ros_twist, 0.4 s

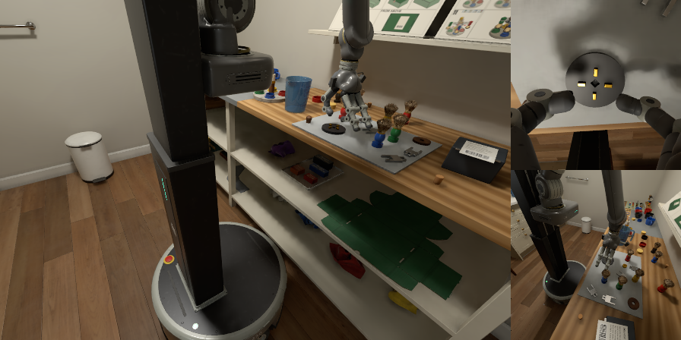R 493 -61 909, 0 1 -100, -10 -100 -1, 48, tips 0 -37 158, 30 125 157, 0 34 160, -30 124 157. Base. Camera -251 -608 1226, 47 69 -55, 84 -55 3

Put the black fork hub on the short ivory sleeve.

twist: {linear: {x: 0.000, y: 0.000, z: -0.065}, angular: {x: -0.02, y: 0.01, z: -0.02}}
gripper: {position: 0.048}
thumb: {thumb_x: 0.000, thumb_y: 0.000, thumb_z: 0.000}
index: {index_x: 0.000, index_y: 0.000, index_z: 0.000}
middle: {middle_x: 0.000, middle_y: 0.000, middle_z: 0.000}
ring: {ring_x: 0.000, ring_y: 0.000, ring_z: 0.000}
cmd_vel: {linear: {x: 0.000, y: 0.000}, angular: {z: 0.000}}
